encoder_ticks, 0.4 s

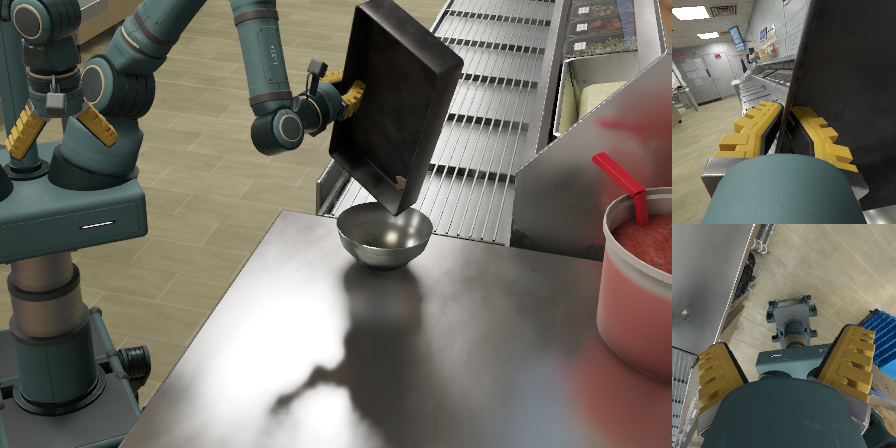R joints -33 23 2 97 -18 73 42, 465 13 341, 0 0 -100, 0 -100 0, 87. L joints 20 19 -6 125 -103 111 -50, 323 537 319, -42 89 15, 83 45 -34, 2. Torso joints 189. Camera 1659 -149 885, -78 39 -49, 43 90 3
1675,2311,2065,3149,1844,2873,2521,87,2280,2267,1982,3468,873,3309,1479,2,189

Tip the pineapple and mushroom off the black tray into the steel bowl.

1675,2311,2066,3150,1844,2873,2521,87,2046,2421,1708,3457,991,3359,1648,0,189
